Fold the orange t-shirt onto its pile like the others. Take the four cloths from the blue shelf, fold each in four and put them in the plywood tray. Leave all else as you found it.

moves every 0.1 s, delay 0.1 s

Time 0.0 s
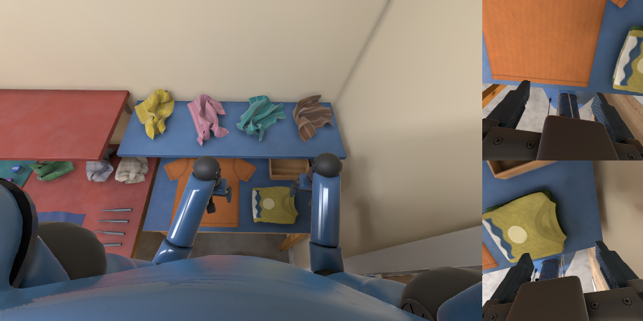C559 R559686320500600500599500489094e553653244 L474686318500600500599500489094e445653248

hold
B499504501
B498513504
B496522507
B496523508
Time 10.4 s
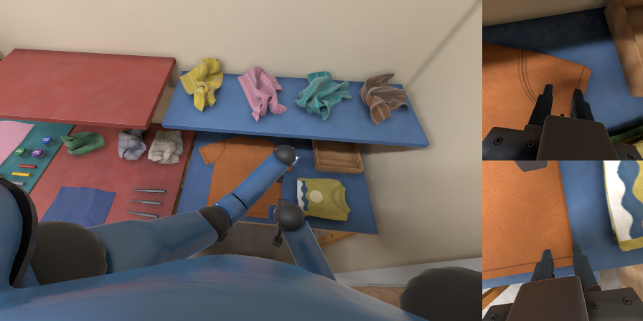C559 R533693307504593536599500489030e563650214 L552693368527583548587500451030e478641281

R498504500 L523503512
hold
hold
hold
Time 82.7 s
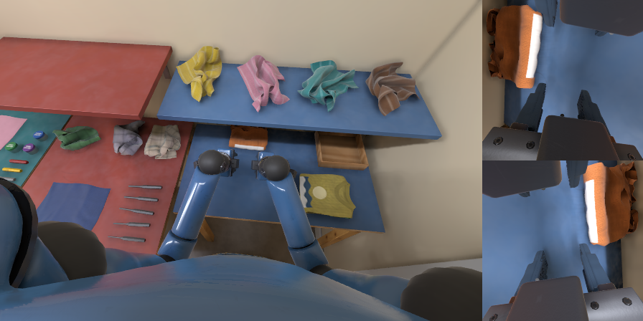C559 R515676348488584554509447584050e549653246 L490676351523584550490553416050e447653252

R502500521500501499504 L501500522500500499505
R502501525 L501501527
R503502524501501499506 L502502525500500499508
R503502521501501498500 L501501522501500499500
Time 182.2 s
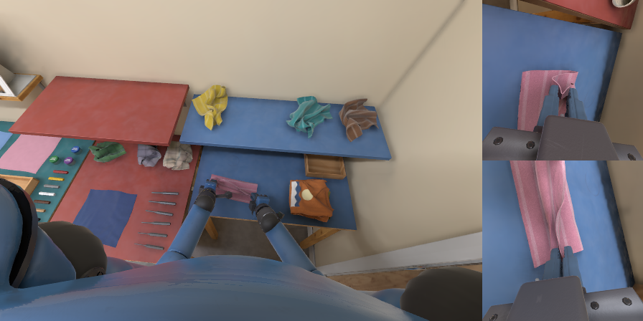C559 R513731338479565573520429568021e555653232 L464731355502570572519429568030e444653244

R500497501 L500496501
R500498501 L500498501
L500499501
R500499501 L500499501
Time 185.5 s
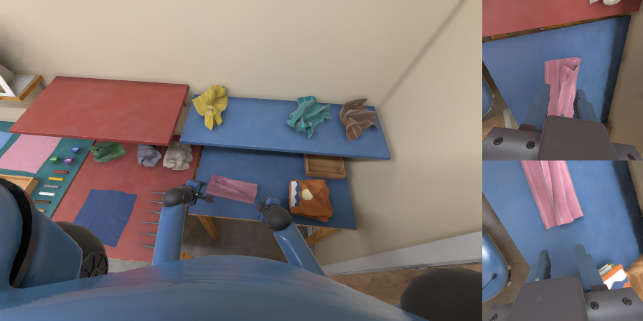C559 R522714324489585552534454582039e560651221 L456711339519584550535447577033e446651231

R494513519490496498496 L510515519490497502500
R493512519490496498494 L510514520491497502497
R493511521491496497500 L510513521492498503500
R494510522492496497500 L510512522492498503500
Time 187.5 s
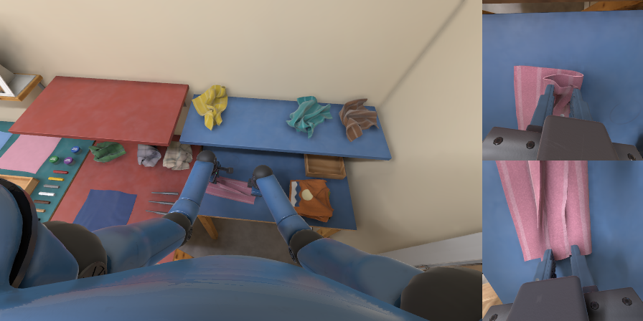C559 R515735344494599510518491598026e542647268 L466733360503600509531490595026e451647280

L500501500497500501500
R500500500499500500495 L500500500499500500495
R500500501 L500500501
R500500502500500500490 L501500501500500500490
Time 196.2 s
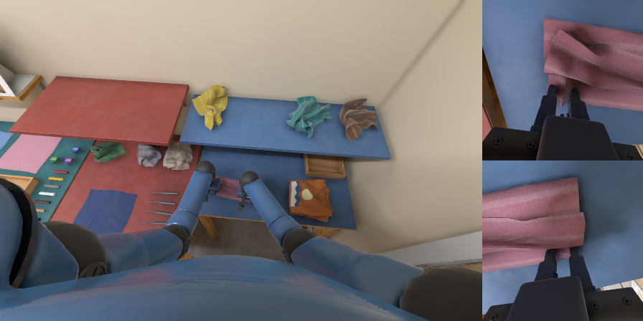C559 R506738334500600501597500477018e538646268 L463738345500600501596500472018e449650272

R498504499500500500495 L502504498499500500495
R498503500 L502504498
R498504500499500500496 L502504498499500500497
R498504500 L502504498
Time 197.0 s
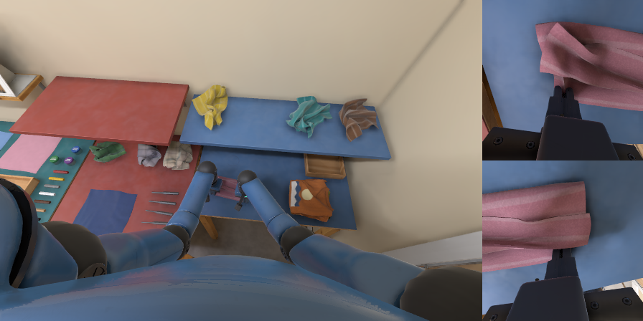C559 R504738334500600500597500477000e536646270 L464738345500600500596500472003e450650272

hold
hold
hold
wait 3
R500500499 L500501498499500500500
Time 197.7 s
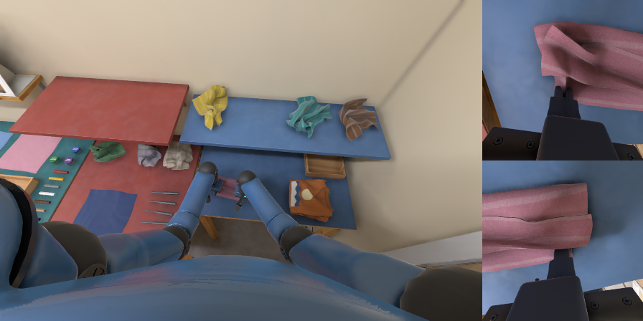C559 R503738335500600501597500477000e536646270 L465738345500600501596500472002e450650272

R500496498 L500497498
R500492498 L500493498
R499490498499500500500 L500490498
R500490498 L500490498499500500500
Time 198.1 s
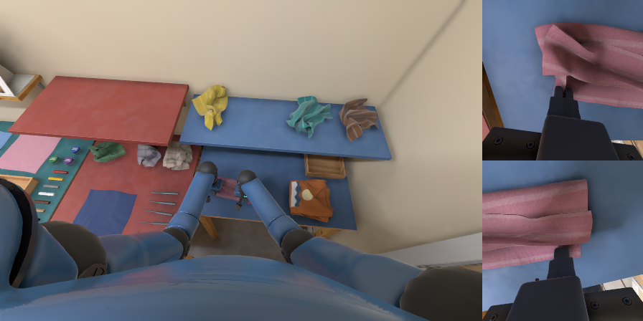C559 R503735333500600500597500477000e537646267 L465736343500600500596500472002e450651269

R500491498 L500491498
R500495499 L500494499
hold
hold
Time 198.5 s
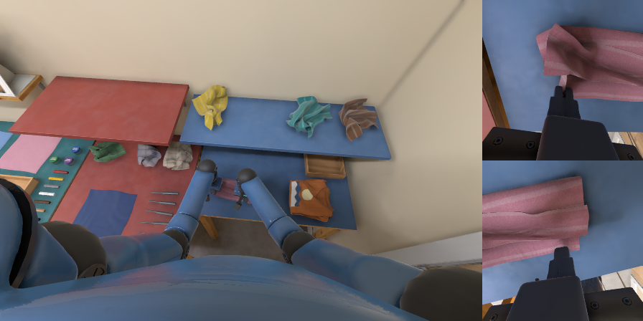C559 R503733333500600499597500477000e538647267 L465733343500600499596500472002e450651269

hold
hold
L500500500
R500500500500499501534
hold
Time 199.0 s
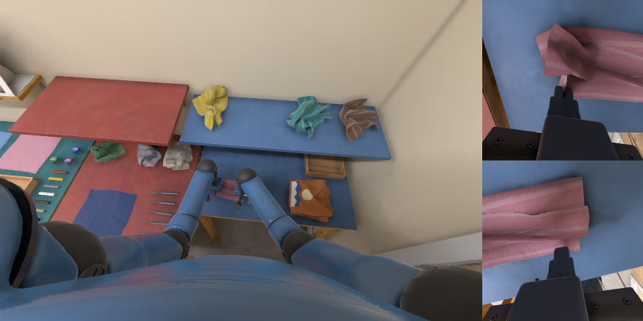C559 R503733333500600499597500477000e538647267 L465733343500600499596500472002e450651269

R501500500500500500500
hold
hold
hold
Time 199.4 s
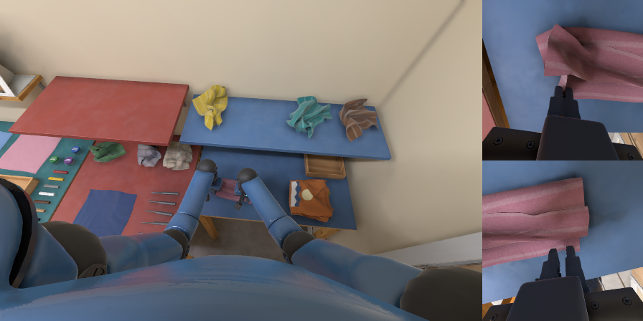C559 R503733333499600499598500478020e538647266 L465733343500600499596500472002e450651269

hold
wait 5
R499500500
hold
hold
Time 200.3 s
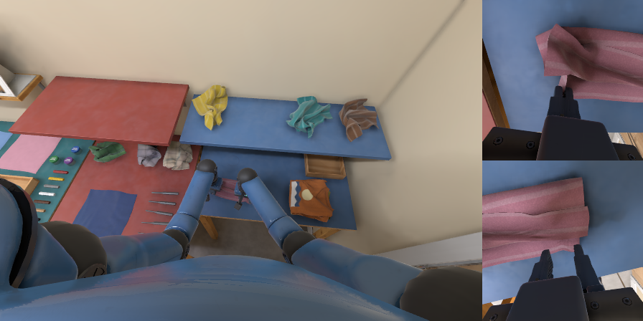C559 R503733333499600499598500478034e538647267 L465733343500600499596500472002e450651269

hold
R500501500
R500502500
R501503500
R501504500
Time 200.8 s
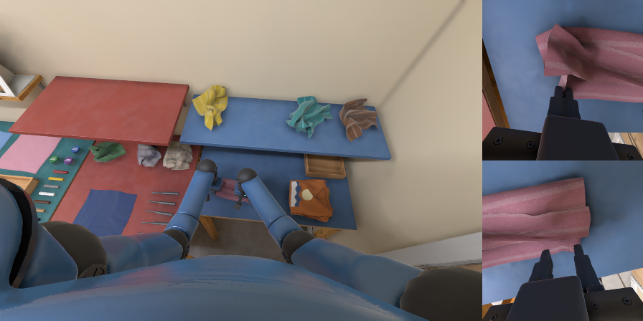C559 R503734333499600499598500478034e538647267 L465733343500600499596500472002e450651269

R500504501
R500503501
R500503500
R500503500
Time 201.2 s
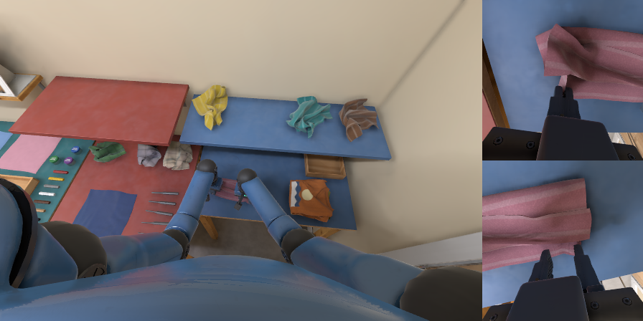C559 R503735333500600499598500478034e537646268 L465733343500600499596500472002e450651269

R500503500
R500504499
R500504500
R500503500
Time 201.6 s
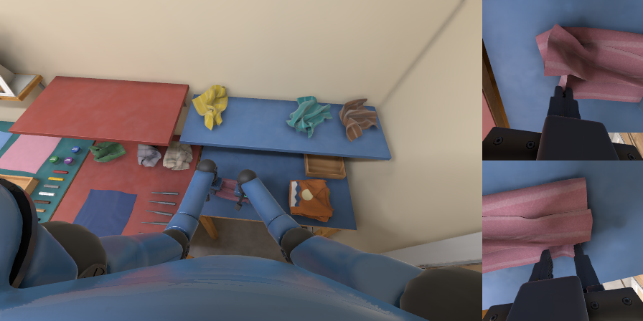C559 R503737333500600499598500478034e537646269 L465733343500600499596500472002e450651269

R500503500
R500503500
R500502500
R500503499
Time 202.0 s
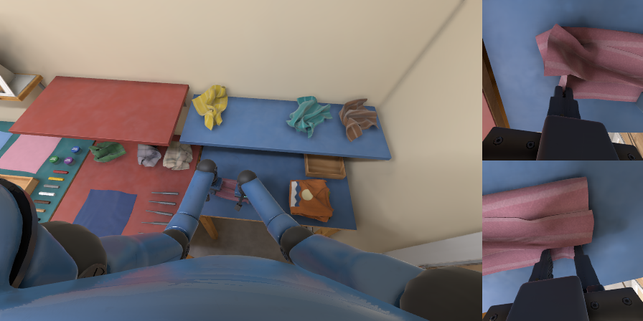C559 R503738334500600499598500478034e536646270 L465733343500600499596500472002e450651269

R500503500500500500495
R499503500
R498503500500500500490
R497503500
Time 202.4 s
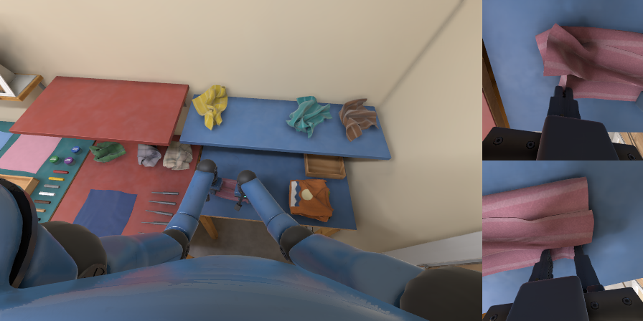C559 R503738334500600500597500478034e536645270 L465733343500600499596500472002e450651269

R497503499499500500490
R498503499499500500495
R498503499500500500490
R498503499
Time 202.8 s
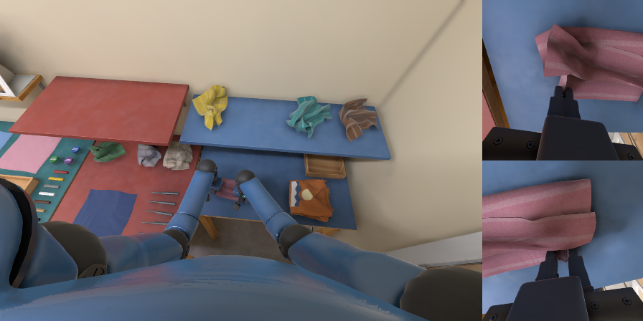C559 R502738334500600500597500478014e535645271 L465733343500600499596500472002e450651269

R498503499499500500496
R498503499
R498503499500500500497
R497503499
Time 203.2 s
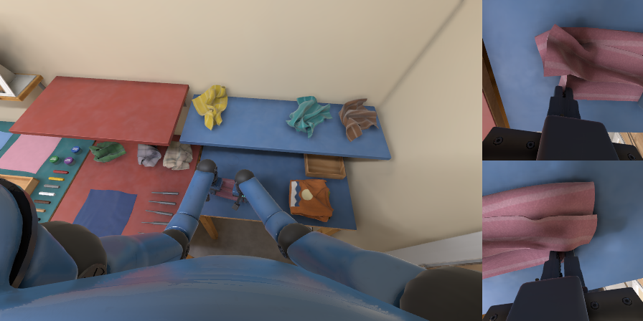C559 R501738335500600499597500478010e535645271 L465733343500600499596500472002e450651269

R497504499
R497504499
R498503499
hold
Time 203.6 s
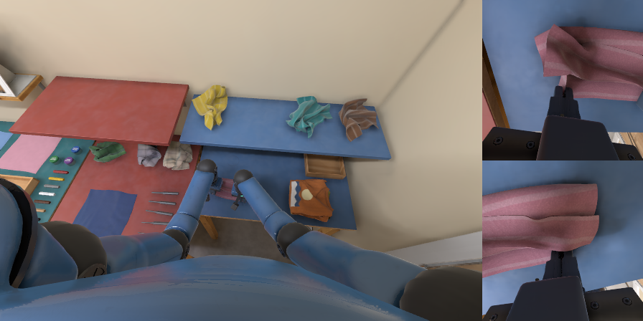C559 R500738335500600500597500478006e534644272 L465733343500600499596500472002e450651269

hold
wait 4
R500503499499500501500
hold
L500500500501500499500
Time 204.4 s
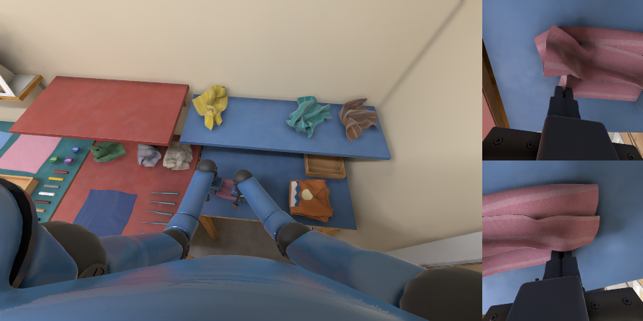C559 R500738335499600499597500478006e534644272 L465733343500600499596500472002e450651269

R500502499
hold
R500502499500500500495 L500500501
hold
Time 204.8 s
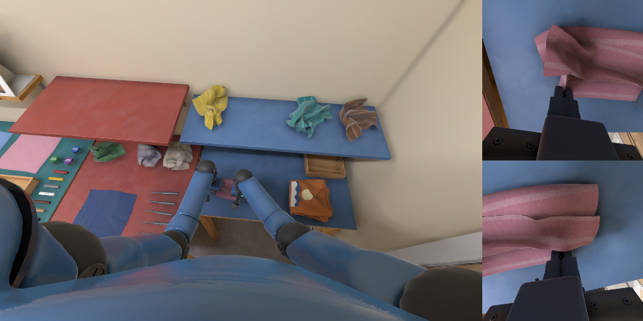C559 R500738335499600499597500478005e534644272 L465733343501600500596499472002e449651268

hold
hold
hold
hold
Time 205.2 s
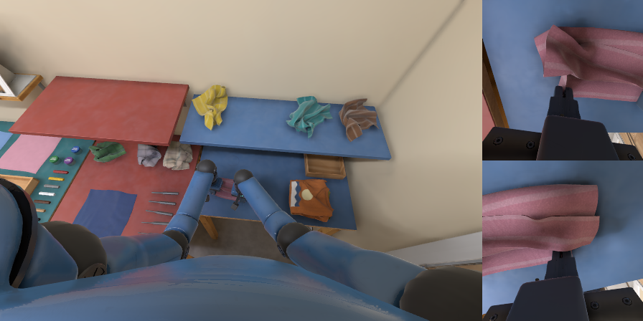C559 R500738335499600500597500478002e534644272 L465733343501600500596499472002e449651268

hold
R500500499 L500499500500499500500
R500497498 L500499500500498500500
R500492498500500501500 L500498499
R500489498 L500497498499499499500
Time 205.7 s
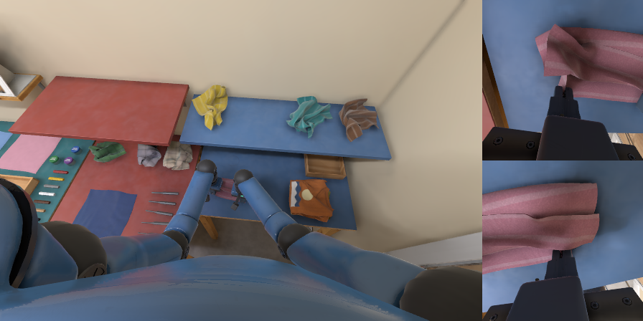C559 R500736334499600499597501478002e535645270 L465733343501600500596499474002e450651267

R501487498 L500496497499498499500
R501486498501500500500 L500494497500498500500
R500483498503499500500 L500490496502498499500
R501480496504499500500 L500486495503498498500
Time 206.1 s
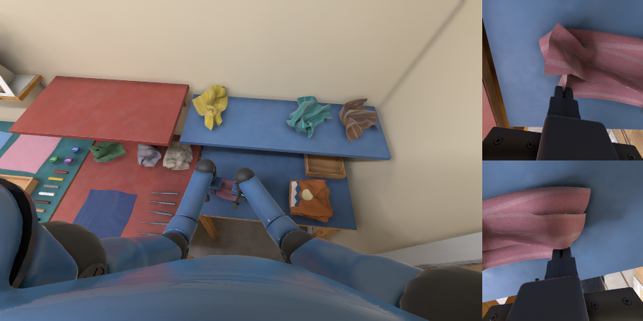C559 R500730333498600502598502478002e538647265 L465730341502600501597498476002e449652265

R501476494504499500500 L500479493504498498500
R501472493504498500500 L500472491504497498500
R501470493505498500500 L501468490504497498500
R501469493505499500500 L501467490504498498500
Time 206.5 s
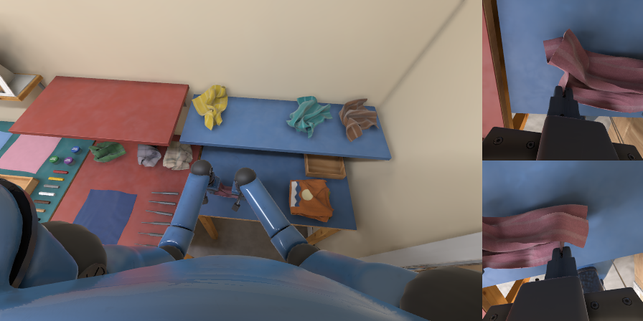C559 R501718331498600509598504481002e542650257 L465718338505600507598497480002e447653256

R501469494504499500500 L501467491504498498500
R501470494504498500500 L501468492504497498500
R501472495504498500500 L502471493504497498500
R502474495504499500500 L502473493504498499500
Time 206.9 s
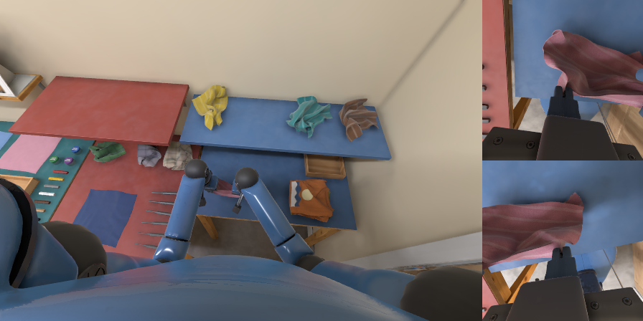C559 R501704328497599515598505483002e545652251 L466704334508599514599495484002e446653248

R501474495504499500500 L501473493504498499500
R501474495505498500500 L501473493504498499500
R502473496505498500500 L501474493504498499500
R502474496504499499500 L501474493504498499500
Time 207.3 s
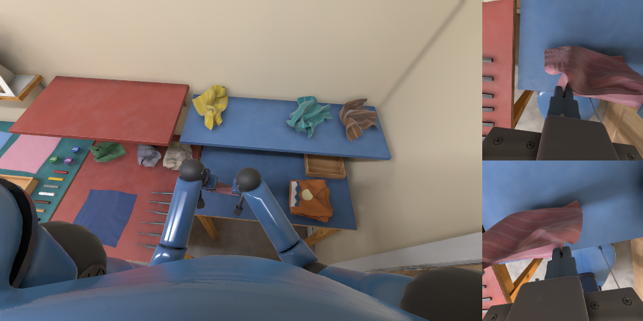C559 R502692326497597523599507486002e546652247 L466692331508598521599495486002e444653243

R501475496504499499500 L501474494504498499500
R501474496504498500500 L501475495504498499500
R501474497504498500500 L501475495505498498500
R501476497504498500500 L501476494504498499500
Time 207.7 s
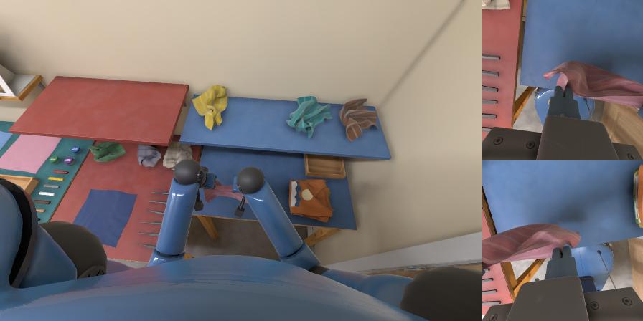C559 R503682324497596528599507488002e547653246 L466682329509596527599494488002e444653241

R501486498503499500500 L501485496
L500496499501499500500
R500500500 L500500501
hold
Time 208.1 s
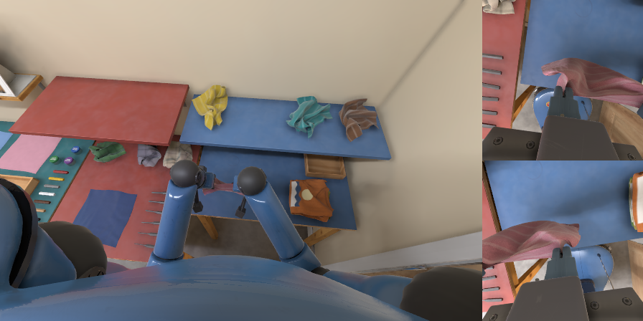C559 R503677324496595531599507490002e547653245 L467677328509595530599493490002e443653239

hold
hold
hold
hold
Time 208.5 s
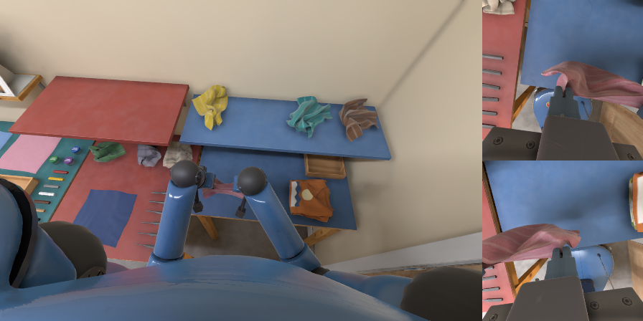C559 R503677323496595531599507490002e547653245 L467677328509595530599493490002e443653239

hold
hold
hold
hold
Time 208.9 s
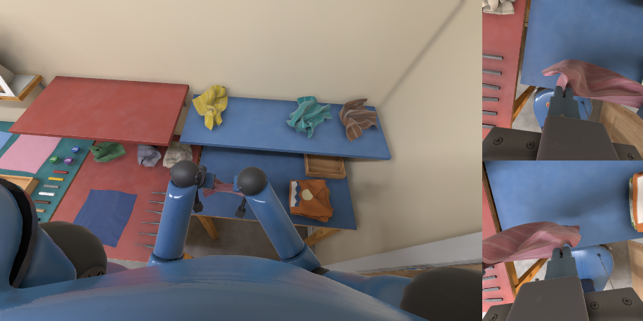C559 R503677323496595531599507490002e547653245 L467677328509595530599493490002e443653239

hold
hold
hold
hold
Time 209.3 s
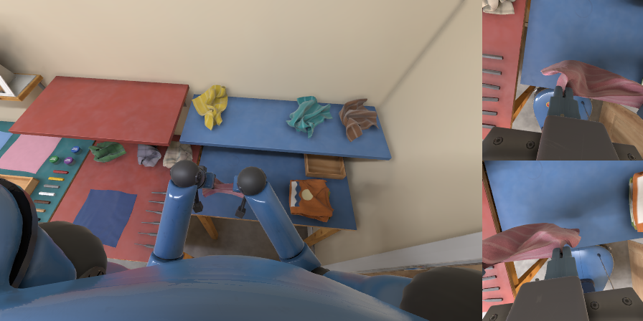C559 R503677324496595531599507490002e547653245 L467677328509595530599493490002e443653239

hold
hold
hold
hold
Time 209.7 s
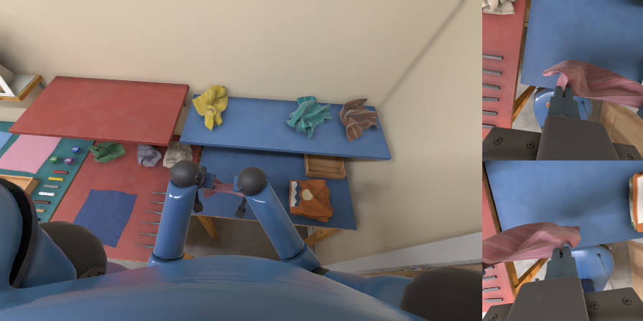C559 R503677323496595531599507490002e547653245 L467677328509595530599493490002e443653239

hold
hold
hold
hold
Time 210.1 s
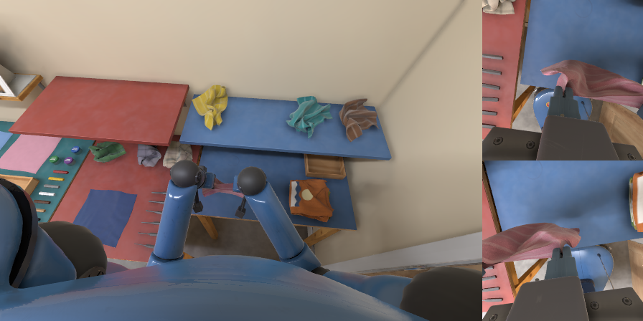C559 R503677324496595531599507490002e547653245 L467677328509595530599493490002e443653239

hold
hold
hold
hold
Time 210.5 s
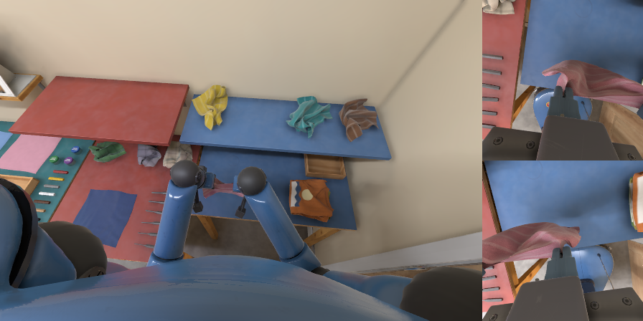C559 R503677324496595531599507490002e547653245 L467677328509595530599493490002e443653239

hold
hold
hold
hold
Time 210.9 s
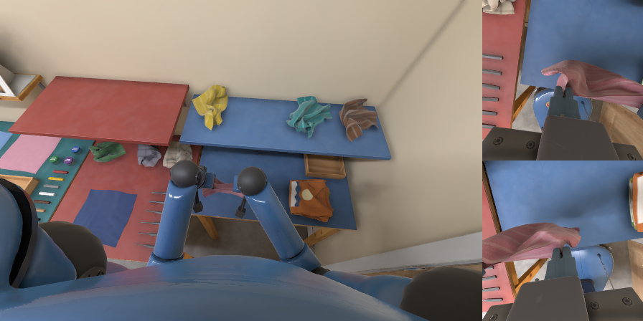C559 R503677324496595531599507490002e547653245 L467677328509595530599493490002e443653239

hold
R500504495 L500505495
R499508491 L499509490
R499510490 L499511489500501499500
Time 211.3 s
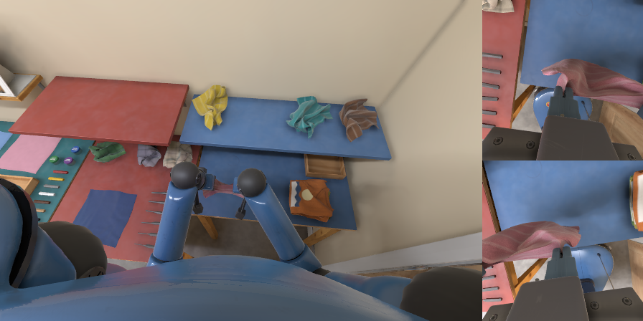C559 R503679322496595531599507490002e548653244 L467678326509595530599494490002e443652238

R499510492 L499511491
R499511495 L499512495
R500512498 L500513498
R500513501501500500500 L500513501
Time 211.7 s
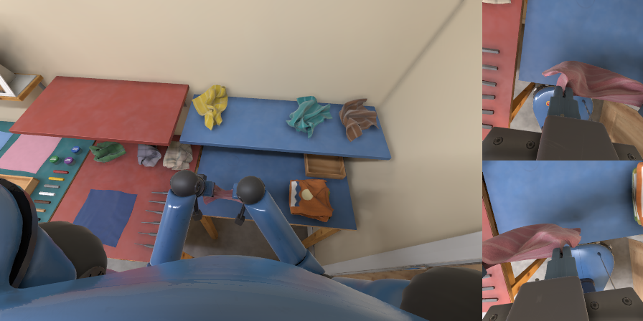C559 R502684319496595531599507490002e550653241 L466684323510595530599493489002e441651232

R500513503 L500513503501500500500
R501514505501500499500 L501514505
R501515507501500499500 L501515507502500500500
R501516511502500500500 L501516510502499500500
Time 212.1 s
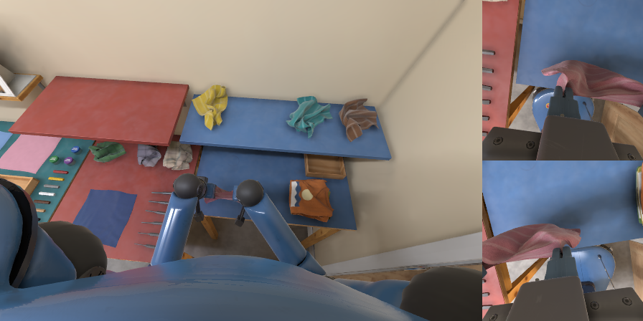C559 R502691321497594533599506489002e551653240 L467691325510594531599493489002e441651231

R502517515503500500500 L501518514503499499500
R502519519504500500500 L502519519503500499500
R502519522503500500500 L502519523503500500500
R502519524503500500500 L503519524503500500500
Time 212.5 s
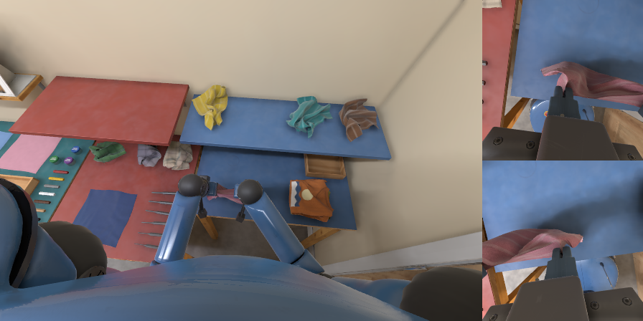C559 R503698328498593536599507490002e550653241 L467698332511593535599493489002e442652234

R503519524503500500500 L503518524504500500500
R503518523504500500500 L502518524504499500500
R502517523504500500500 L502518523503499499500
R502517523503500500500 L503517522503500499500
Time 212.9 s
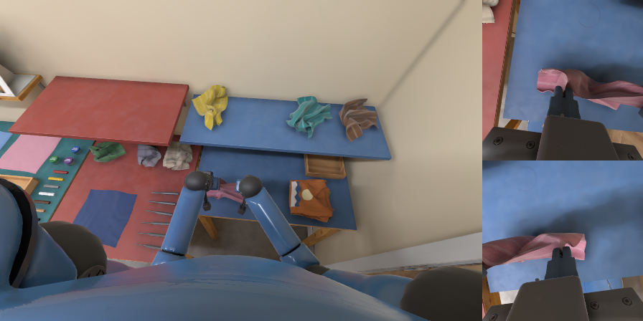C559 R504707339498591541599507490002e547653246 L468707343511591539599493489002e444653241

R502516523503500499500 L502516522503500500500
R503515523503500499500 L502515523503500500500
R503514522503500500500 L502514523503500499500
R502513521503500500500 L502513521503499499500
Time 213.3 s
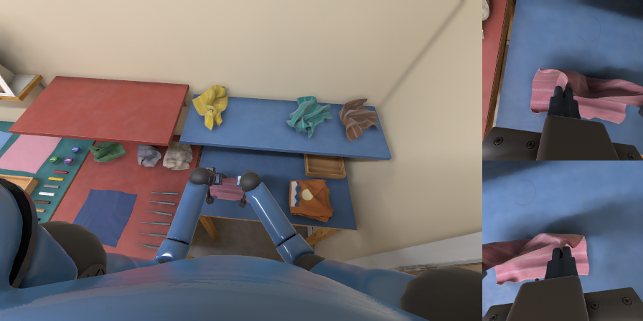C559 R506715350499589545599507490002e544651254 L470715354512589544599493489002e446653251

R502512521503500500500 L502512520503499500500
R502511520503500500500 L502510520
R502510520 L502509521502500500500
R502509519502501500500 L502509520503500500500
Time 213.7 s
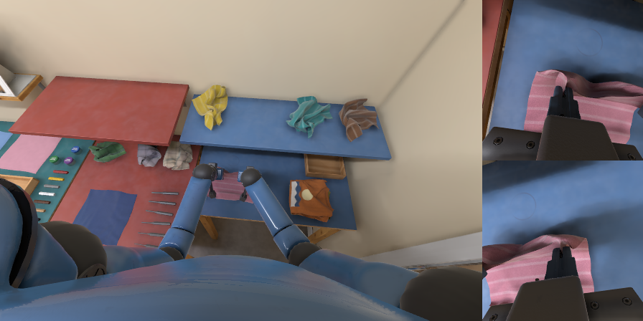C559 R507720360499587549599507490002e541649262 L470720364511588547599493489002e448653260

R502507517502500500500 L502508518
R501504510 L501504510501500500500
R500500503501500500500 L501500503
R500499499
